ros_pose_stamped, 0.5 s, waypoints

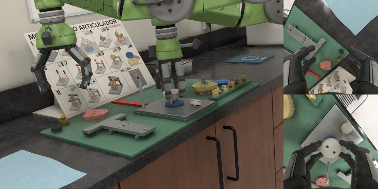R 458 150 64, 0 -1 -100, -74 67 -1, 43, tips 19 -29 146, 18 30 146, -18 29 146, -18 -29 146. L 569 422 146, 0 -1 -100, 76 65 -1, 83, tips 18 50 146, 18 -50 146, -18 -50 146, -18 50 146. Base. Camera -199 929 327, 68 -68 -25, -72 -68 -13
right_pose: {position: {x: 0.4577, y: 0.1499, z: 0.0640}, orientation: {x: -0.403, y: 0.915, z: -0.004, w: 0.001}}
right_gripper: {position: 0.0427}
right_thumb: {thumb_x: 0.0188, thumb_y: -0.0291, thumb_z: 0.1464}
right_index: {index_x: 0.0184, index_y: 0.0296, index_z: 0.1462}
right_middle: {middle_x: -0.0184, middle_y: 0.0291, middle_z: 0.1462}
right_ring: {ring_x: -0.0184, ring_y: -0.0291, ring_z: 0.1461}
left_pose: {position: {x: 0.5688, y: 0.4221, z: 0.1456}, orientation: {x: 0.418, y: 0.908, z: -0.003, w: 0.000}}
left_gripper: {position: 0.0834}
left_thumb: {thumb_x: 0.0184, thumb_y: 0.0499, thumb_z: 0.1464}
left_index: {index_x: 0.0184, index_y: -0.0495, index_z: 0.1464}
left_middle: {middle_x: -0.0184, middle_y: -0.0501, middle_z: 0.1464}
left_ring: {ring_x: -0.0184, ring_y: 0.0497, ring_z: 0.1464}
base: {forward: 0.0000, left: 0.0000, turn_left: 0.000}

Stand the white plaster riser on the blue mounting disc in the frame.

right_pose: {position: {x: 0.4577, y: 0.1499, z: 0.0480}, orientation: {x: -0.396, y: 0.918, z: 0.000, w: -0.001}}
right_gripper: {position: 0.0283}
right_thumb: {thumb_x: 0.0186, thumb_y: -0.0200, thumb_z: 0.1443}
right_index: {index_x: 0.0184, index_y: 0.0173, index_z: 0.1435}
right_middle: {middle_x: -0.0184, middle_y: 0.0164, middle_z: 0.1432}
right_ring: {ring_x: -0.0184, ring_y: -0.0170, ring_z: 0.1433}
left_pose: {position: {x: 0.5693, y: 0.4221, z: 0.1453}, orientation: {x: 0.418, y: 0.908, z: -0.003, w: 0.000}}
left_gripper: {position: 0.0837}
left_thumb: {thumb_x: 0.0184, thumb_y: 0.0492, thumb_z: 0.1462}
left_index: {index_x: 0.0184, index_y: -0.0495, index_z: 0.1463}
left_middle: {middle_x: -0.0184, middle_y: -0.0504, middle_z: 0.1462}
left_ring: {ring_x: -0.0184, ring_y: 0.0492, ring_z: 0.1463}
base: {forward: 0.0009, left: 0.0002, turn_left: -0.001}
